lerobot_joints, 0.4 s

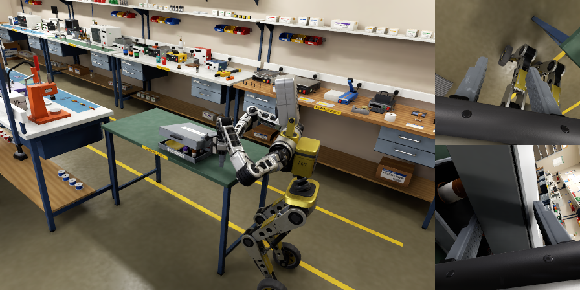R joints 100 9 -123 97 18 -86 44, 595 -49 116, 96 -18 -20, 16 -24 96, 64. L joints 146 79 -109 120 118 -115 61, 291 339 251, 0 0 -100, 26 -97 0, 51. Torso joints 318. Base. Camera -231 1607 1019, 36 -82 -44, -90 -42 5
{"right_j1.pos": 99.5, "right_j2.pos": 9.2, "right_j3.pos": -123.0, "right_j4.pos": 96.7, "right_j5.pos": 18.3, "right_j6.pos": -86.5, "right_j7.pos": 44.0, "right_grip.pos": 59, "left_j1.pos": 145.6, "left_j2.pos": 78.8, "left_j3.pos": -109.2, "left_j4.pos": 120.0, "left_j5.pos": 118.0, "left_j6.pos": -115.0, "left_j7.pos": 60.7, "left_grip.pos": 46, "t1.pos": 317.7, "forward.pos": 0.0, "left.pos": 0.0, "turn_left.pos": 0.0}

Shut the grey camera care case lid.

{"right_j1.pos": 98.6, "right_j2.pos": 7.7, "right_j3.pos": -123.8, "right_j4.pos": 95.7, "right_j5.pos": 18.6, "right_j6.pos": -87.2, "right_j7.pos": 42.6, "right_grip.pos": 58, "left_j1.pos": 145.6, "left_j2.pos": 78.9, "left_j3.pos": -109.2, "left_j4.pos": 120.1, "left_j5.pos": 118.0, "left_j6.pos": -115.0, "left_j7.pos": 60.8, "left_grip.pos": 46, "t1.pos": 317.8, "forward.pos": 0.0, "left.pos": 0.0, "turn_left.pos": 0.0}
